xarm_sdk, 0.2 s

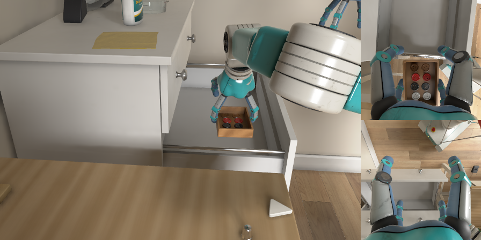R 418 2 978, 0 0 -100, 0 100 0, 126, tips 0 -73 123, 72 0 123, 0 72 123, -72 0 123. L 501 336 827, 37 -31 -88, 2 -94 34, 99, tips 0 51 123, 51 0 123, 0 -61 122, -61 0 122. Camera -43 941 1212, 69 -56 -47, -63 -78 0
right.set_servo_cartesian([418.4, 1.6, 977.9, 180.0, -0.1, -180.0])
right.set_gripper_position(850)
right.move_thumb(0.0, -72.5, 123.2)
right.move_index(72.4, 0.0, 123.3)
right.move_middle(0.0, 72.4, 123.3)
right.move_ring(-72.4, 0.0, 123.3)
left.set_servo_cartesian([500.7, 336.2, 827.2, 158.9, -19.8, 8.8])
left.set_gripper_position(664)
left.move_thumb(0.0, 51.0, 123.2)
left.move_index(50.7, 0.0, 123.2)
left.move_middle(0.0, -61.0, 121.9)
left.move_ring(-60.9, 0.0, 121.7)

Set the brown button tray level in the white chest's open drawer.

right.set_servo_cartesian([418.6, 2.0, 977.8, 180.0, -0.1, -180.0])
left.set_servo_cartesian([539.0, 298.6, 826.9, 159.4, -19.4, 7.0])
left.set_gripper_position(563)
left.move_thumb(0.0, 51.7, 123.3)
left.move_index(51.0, 0.0, 123.2)
left.move_middle(0.0, -13.5, 115.4)
left.move_ring(-13.1, 0.0, 114.6)
